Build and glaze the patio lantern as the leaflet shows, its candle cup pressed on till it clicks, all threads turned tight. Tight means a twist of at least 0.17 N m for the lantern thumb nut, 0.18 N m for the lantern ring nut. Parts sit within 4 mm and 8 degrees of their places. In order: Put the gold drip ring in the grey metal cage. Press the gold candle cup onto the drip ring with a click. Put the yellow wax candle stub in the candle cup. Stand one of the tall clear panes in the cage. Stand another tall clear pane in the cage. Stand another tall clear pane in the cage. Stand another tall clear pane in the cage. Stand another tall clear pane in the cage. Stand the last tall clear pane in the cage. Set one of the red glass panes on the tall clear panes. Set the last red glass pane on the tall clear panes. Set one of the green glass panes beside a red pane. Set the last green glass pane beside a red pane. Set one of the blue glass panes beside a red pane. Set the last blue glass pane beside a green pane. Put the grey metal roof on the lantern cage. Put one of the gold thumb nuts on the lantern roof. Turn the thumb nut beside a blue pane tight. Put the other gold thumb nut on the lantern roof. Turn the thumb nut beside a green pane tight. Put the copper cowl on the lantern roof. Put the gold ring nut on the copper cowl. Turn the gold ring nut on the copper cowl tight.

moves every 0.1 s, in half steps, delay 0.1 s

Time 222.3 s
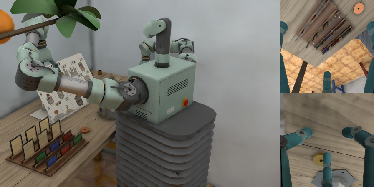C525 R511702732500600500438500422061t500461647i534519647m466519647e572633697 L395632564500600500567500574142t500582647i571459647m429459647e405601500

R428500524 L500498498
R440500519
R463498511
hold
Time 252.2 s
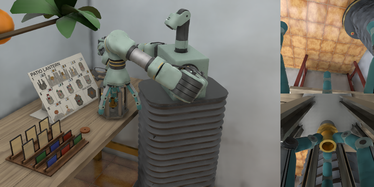C525 R464691634503600501578497563021t500482644i517510645m484510644e451632703 L482632507500600500474500597142t500582647i571459647m429459647e541601481

R502526502
R502528502
R502528502t500531479i462478467m537478468
R502522500
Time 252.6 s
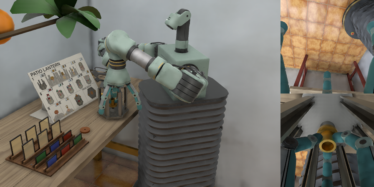C525 R464692634503600501578498563021t500482645i517509645m484510644e451634703 L482632507500600500474500597142t500582647i571459647m429459647e541601481

hold
R502514502
R502508502
R502500502
R504492502
R504492502
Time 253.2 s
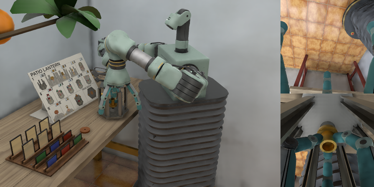C525 R464692634503600501578498563021t500483644i517510645m484511644e451634703 L482632507500600500474500597142t500582647i571459647m429459647e541601481

hold
hold
hold
Rt500517492i478487487m521487487
R502492500t500501500i499500500m501500500
